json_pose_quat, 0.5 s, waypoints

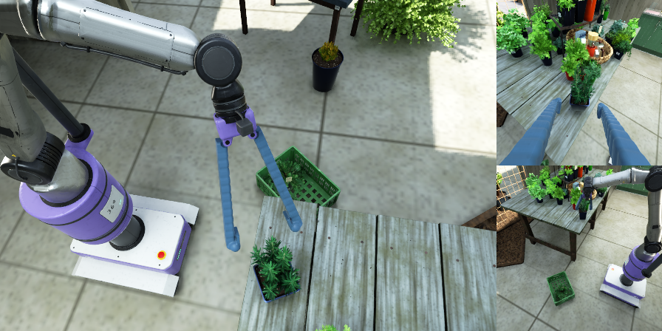R 790 -130 1114, 26 -49 -83, -88 -48 0, 125. Camera 861 -365 1888, -16 46 -87, 98 20 -8
{"arm": {"position": [0.790, -0.130, 1.114], "rotation": [0.151, 0.823, -0.488, 0.250], "gripper": 0.125}}

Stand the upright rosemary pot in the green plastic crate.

{"arm": {"position": [0.832, -0.212, 0.985], "rotation": [0.139, 0.832, -0.481, 0.239]}}
